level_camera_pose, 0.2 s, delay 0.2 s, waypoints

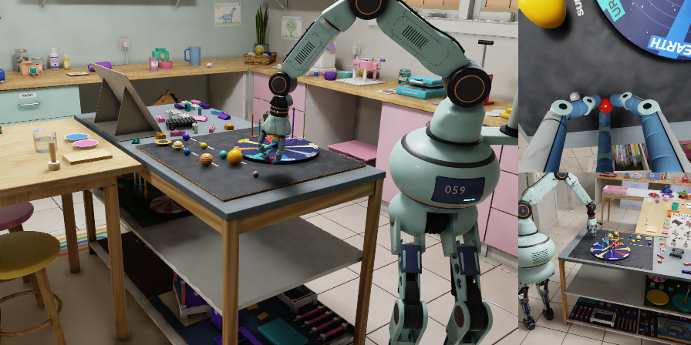R 57 508 1558, -10 100 1, 99 10 -11, 16, tips 0 -15 146, 15 9 146, -14 8 146. Base. Camera 1331, 1 34 94, 100 -2 0
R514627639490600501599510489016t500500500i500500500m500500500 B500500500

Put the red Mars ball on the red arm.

R514609655490600501599510489002t500508496i490495495m509494495
